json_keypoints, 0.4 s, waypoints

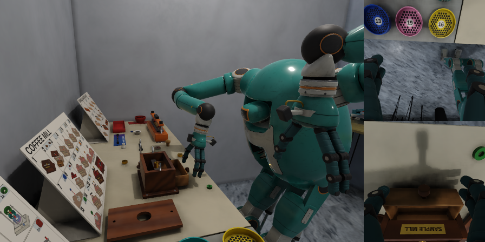R 397 -49 52, 26 3 -96, -9 100 0, 117, tips 0 -68 146, 12 66 147, -12 66 147. L 312 404 251, 0 0 -100, 0 -100 0, 126, tips 0 75 145, 12 -74 147, -12 -74 147. Base. Camera 666 716 442, -28 -93 -24, -96 28 2
{"right": {"points": [365.8, -52.6, 167.5, 403.6, -117.4, 51.5, 391.0, 18.9, 52.0], "thumb": [0.0, -67.7, 145.9], "index": [11.5, 66.1, 147.0], "middle": [-11.5, 66.4, 147.0]}, "left": {"points": [311.1, 403.6, 371.1, 311.6, 331.1, 250.8, 311.7, 477.2, 251.5], "thumb": [0.0, 75.1, 145.4], "index": [11.5, -74.1, 146.5], "middle": [-11.5, -74.1, 146.5]}, "base": [0.0, 0.0, 0.000]}

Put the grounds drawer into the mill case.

{"right": {"points": [439.3, -52.0, 168.0, 477.3, -118.2, 52.0, 464.5, 21.1, 52.6], "thumb": [0.0, -69.2, 146.0], "index": [11.5, 67.6, 146.3], "middle": [-11.5, 68.4, 146.2]}}
